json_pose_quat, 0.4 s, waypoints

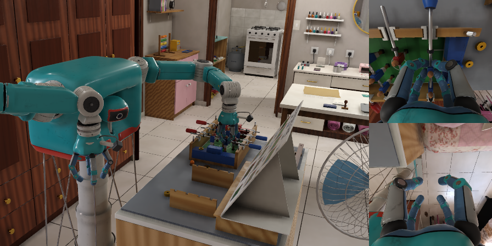R 272 -364 183, 1 0 -100, -71 -70 -1, 44, tips 0 -29 123, 29 0 123, 0 29 123, -29 0 123. L 466 292 95, 3 -1 -100, 71 -70 3, 13, tips 0 12 123, 12 0 123, 0 -14 123, -15 0 122. Base. Camera 852 -1131 675, -36 87 -33, 92 39 4
{"right": {"position": [0.272, -0.364, 0.183], "rotation": [0.004, -0.922, 0.387, -0.004], "gripper": 0.044, "thumb": [0.000, -0.029, 0.123], "index": [0.029, 0.000, 0.123], "middle": [0.000, 0.029, 0.123], "ring": [-0.029, 0.000, 0.123]}, "left": {"position": [0.466, 0.292, 0.095], "rotation": [0.011, 0.922, 0.386, 0.010], "gripper": 0.013, "thumb": [0.000, 0.012, 0.123], "index": [0.012, 0.000, 0.123], "middle": [0.000, -0.014, 0.123], "ring": [-0.015, 0.000, 0.122]}, "base": [0.000, 0.000, 0.000]}

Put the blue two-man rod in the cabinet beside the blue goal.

{"right": {"ring": [-0.030, 0.000, 0.123]}, "left": {"position": [0.466, 0.292, 0.082], "rotation": [0.013, 0.923, 0.385, 0.013], "gripper": 0.001, "thumb": [-0.001, 0.005, 0.120], "index": [0.004, -0.002, 0.119], "middle": [-0.003, 0.001, 0.115], "ring": [-0.001, -0.002, 0.115]}}
